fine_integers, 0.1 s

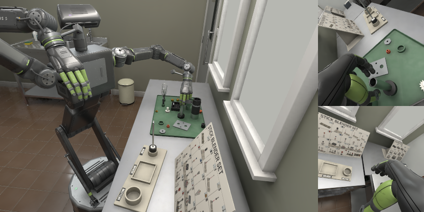R 392 -243 443, 0 0 -100, 100 0 0, 96, tips 15 -12 123, 21 106 124, 4 106 125, -13 107 122, -28 104 102. L 413 425 125, 1 0 -100, -47 88 0, 38, tips 15 -20 124, 23 -73 126, 6 -74 125, -10 -40 66, -22 -39 60. Base. Camera 953 -516 721, -53 68 -51, 78 63 3
39187,-24268,44292,-22203,-22207,22,9600,1494,-1202,12307,2112,10563,12424,395,10632,12533,-1255,10667,12163,-2815,10435,10223,41316,42502,12459,-7671,30374,4,3838,1502,-2006,12406,2335,-7309,12560,579,-7379,12522,-960,-4007,6633,-2151,-3901,5987,0,0,0

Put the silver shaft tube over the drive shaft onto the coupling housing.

39188,-24278,44289,-22204,-22207,13,9600,1492,-1200,12307,2113,10562,12425,393,10631,12533,-1256,10666,12164,-2816,10434,10224,41295,42492,12161,-7669,30377,10,3814,1501,-2060,12451,2336,-7304,12562,582,-7436,12524,-960,-4007,6642,-2135,-3903,5997,-10,17,3
